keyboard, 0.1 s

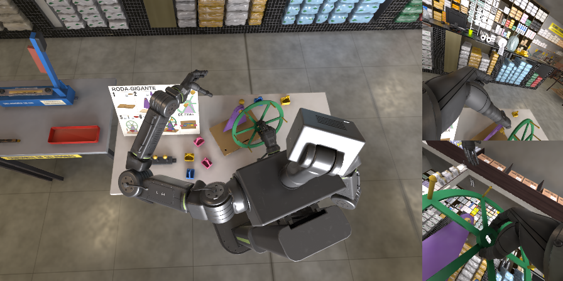R 237 1014 463, -34 39 85, -11 -92 38, 42, tips 12 6 104, 18 60 105, 7 61 105, -8 36 47, -18 35 42. L -8 724 502, 87 47 17, 19 0 -98, 81, tips 13 10 103, 18 -89 104, 3 -89 105, -11 -90 102, -24 -88 86. Base. Camera 1228, 1 93 36, 100 -1 0

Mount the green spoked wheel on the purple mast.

R> a12 r4 w5 i2 q1 j1 x15
